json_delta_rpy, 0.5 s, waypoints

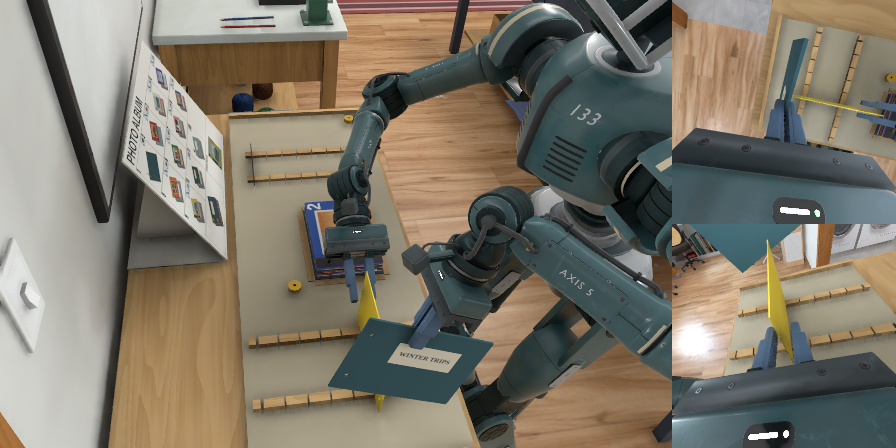R 455 89 91, 8 90 -42, 100 -8 2, 20. L 447 283 235, 39 9 -92, -9 -99 -14, 3. Base. Camera 698 691 884, -21 -69 -70, -97 25 5

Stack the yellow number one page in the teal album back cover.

{"right": {"position": {"x": 0.5, "y": 0.4, "z": 0.7}, "rotation": {"roll": 0.1, "pitch": 0.5, "yaw": -0.1}, "grip": 0.00}, "left": {"position": {"x": -0.3, "y": 0.4, "z": -0.4}, "grip": 0.00}, "base": {"forward": 0.0, "left": 0.1, "turn_left": 0.0}}
